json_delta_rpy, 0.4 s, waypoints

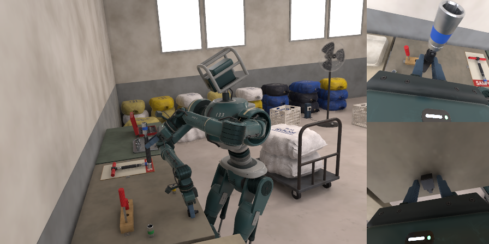R 375 130 16, -9 3 -100, -33 -94 0, 44. L 497 3 351, 75 -37 -56, -44 -90 0, 20. Base. Camera 920 1096 747, -48 -84 -25, -86 51 -9

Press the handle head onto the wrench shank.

{"right": {"position": {"x": -0.3, "y": 0.2, "z": -2.4}, "grip": 0.04}, "left": {"position": {"x": -0.4, "y": 0.1, "z": 1.0}, "rotation": {"roll": -0.1, "pitch": -0.1, "yaw": 0.0}, "grip": 0.00}, "base": {"forward": -0.1, "left": -0.1, "turn_left": 0.0}}
